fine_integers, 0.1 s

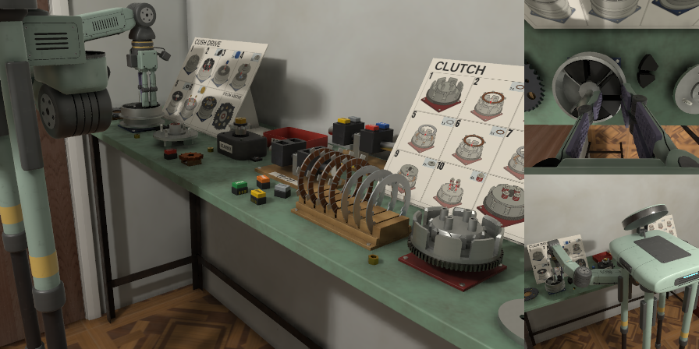R 560 425 95, 1 0 -100, 0 -100 0, 31. Base. Camera -61 -1011 356, 57 76 -31, 81 -59 1
55951,42540,9524,-31393,-36,-89,3108,0,0,0

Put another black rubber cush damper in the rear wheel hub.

55996,42586,9086,-31405,-34,-51,133,-13,-14,1
